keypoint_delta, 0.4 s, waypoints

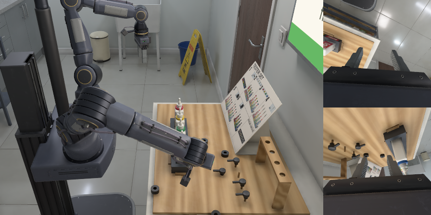R 130 749 821, 17 75 64, -93 -9 35, 47. L -100 613 1443, 0 100 0, -31 0 95, 67. Base. Camera 907, 0 53 85, 100 0 0

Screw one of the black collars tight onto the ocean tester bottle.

R568584379466517499463506486 L500500500
